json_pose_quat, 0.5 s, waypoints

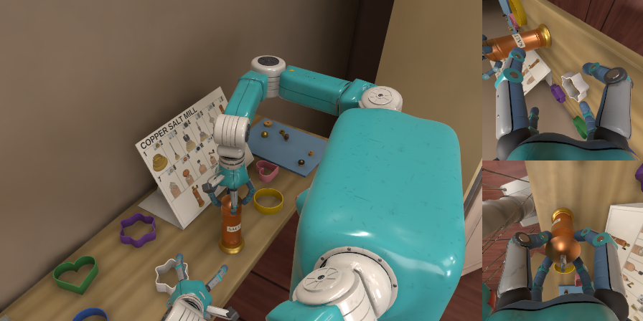R 337 -63 983, 0 0 -100, 49 -87 0, 48, tips 0 -30 123, 31 0 123, 0 31 123, -31 0 123. L 338 145 909, 28 -77 -58, -66 28 -69, 105, tips 0 46 122, 73 0 123, 0 -73 123, -51 0 123. Base. Camera 56 627 1697, 28 -74 -62, -93 -36 1
{"right": {"position": [0.337, -0.063, 0.983], "rotation": [0.001, 0.967, 0.254, 0.001], "gripper": 0.048, "thumb": [0.000, -0.030, 0.123], "index": [0.031, 0.000, 0.123], "middle": [0.000, 0.031, 0.123], "ring": [-0.031, 0.000, 0.123]}, "left": {"position": [0.338, 0.145, 0.909], "rotation": [0.046, 0.388, -0.799, 0.457], "gripper": 0.105, "thumb": [0.000, 0.046, 0.122], "index": [0.073, 0.000, 0.123], "middle": [0.000, -0.073, 0.123], "ring": [-0.051, 0.000, 0.123]}, "base": [0.000, 0.000, 0.000]}

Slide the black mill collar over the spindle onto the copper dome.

{"right": {"position": [0.337, -0.064, 0.983], "gripper": 0.126, "thumb": [0.000, -0.073, 0.123], "index": [0.090, 0.000, 0.113], "middle": [0.000, 0.072, 0.124], "ring": [-0.095, 0.000, 0.109]}, "left": {"rotation": [0.047, 0.387, -0.800, 0.456], "gripper": 0.106, "ring": [-0.052, 0.000, 0.123]}}
